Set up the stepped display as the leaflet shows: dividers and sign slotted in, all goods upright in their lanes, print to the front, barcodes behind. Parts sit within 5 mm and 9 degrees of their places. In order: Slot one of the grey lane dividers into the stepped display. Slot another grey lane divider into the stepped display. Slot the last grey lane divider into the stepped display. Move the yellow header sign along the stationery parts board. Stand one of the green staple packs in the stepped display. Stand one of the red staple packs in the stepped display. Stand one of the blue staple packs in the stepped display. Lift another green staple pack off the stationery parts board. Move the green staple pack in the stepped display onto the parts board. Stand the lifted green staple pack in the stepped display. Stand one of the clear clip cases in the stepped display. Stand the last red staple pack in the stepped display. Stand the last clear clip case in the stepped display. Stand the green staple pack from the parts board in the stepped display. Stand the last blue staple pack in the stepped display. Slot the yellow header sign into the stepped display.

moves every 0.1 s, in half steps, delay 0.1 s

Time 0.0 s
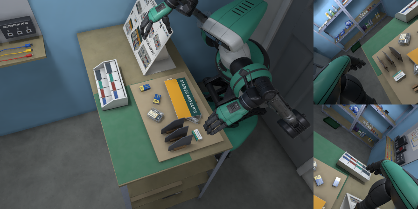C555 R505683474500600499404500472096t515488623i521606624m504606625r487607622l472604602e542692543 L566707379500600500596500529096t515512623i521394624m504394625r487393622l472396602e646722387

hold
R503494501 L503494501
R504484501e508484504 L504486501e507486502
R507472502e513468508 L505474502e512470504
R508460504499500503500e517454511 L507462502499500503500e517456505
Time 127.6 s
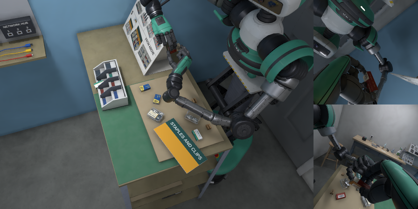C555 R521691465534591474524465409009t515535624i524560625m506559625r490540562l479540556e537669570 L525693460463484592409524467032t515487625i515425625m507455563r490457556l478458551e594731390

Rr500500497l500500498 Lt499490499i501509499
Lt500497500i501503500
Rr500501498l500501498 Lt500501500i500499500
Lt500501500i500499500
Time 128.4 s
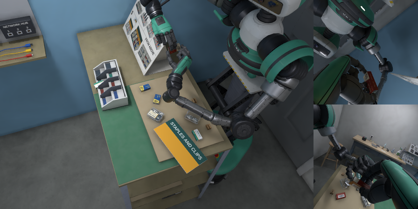C555 R521691465534591474524465409009t515535624i524559625m507559625r490541557l478541552e537669570 L525693460463484591409524467037t515491625i515422625m507455563r490457556l478458551e594731390

Rr500502499 Lt500503500m500502507r500503504l501502506
Li500497500m500501507r500501506l500501504
R500498500 L502500495t500499500m500500505r500500505l500500502
R494488502 L509504478m500499504r500501503l500500502e511506500
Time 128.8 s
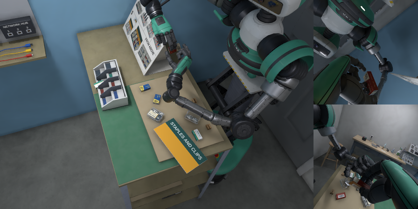C555 R521691465534591474524465409009t515535624i524559625m507559625r490543556l478542551e537670570 L525693460463484592409524467044t515495625i515413625m507457571r490460562l478460556e594731390

R484482503504504499500 L514510461494502496500r500500502e516510498
R468492501512514498500 L508520457483504489500r500500502
R454510497519524500500e492480488 L496530463474504481500l501500501
R440526492525534500500 L485536476463504475500
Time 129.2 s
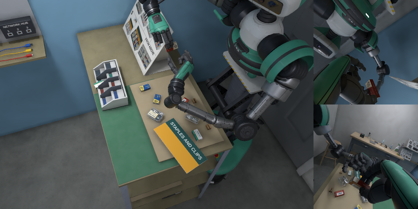C555 R516689465533592477517470406009t515535624i524559625m507559625r490543556l478542551e536668569 L527697452464494593409526467044t515494625i515413626m507456574r490460565l478460558e597732388

R430536489528540501500 L478542486457504469500l501500501
R428542487529544503500 L475544490454502465500l500501501
R430544489527546503500 L473544488452498466500
R430544489525546504500e488478472 L474544488453494468500e473456478
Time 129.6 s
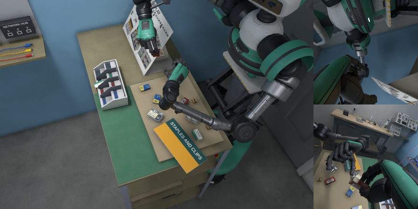C555 R502698463527595488489490401009t515535624i524559625m507559625r490543556l478542551e534664564 L523707449469530590416535459044t515494625i515413626m507456574r490460566l479461559e592724383

R428544487523548505500e487476469 L475544490454492467500e472456482
R428542487521550505500e486480467 L476544492454488467500
R430544487519550506500e488480466 L474544492453486470500
R430544487515550507500e486482460 L475546494453484470500
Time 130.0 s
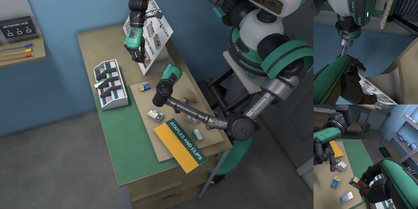C555 R486707461522597495455506411009t515535624i524559625m507559625r490543556l478542551e531660558 L517718447475565572428538442044t515494625i515413626m507456574r490460566l478461559e586716379

R430544487514550510500e487482458 L476546493455482469500
R430546489512552511500e488482455 L475546494456478471500
R430546489511552513500e485486446 L475546494455476476500
R430544489507550514500e486488441 L475548494456472477500
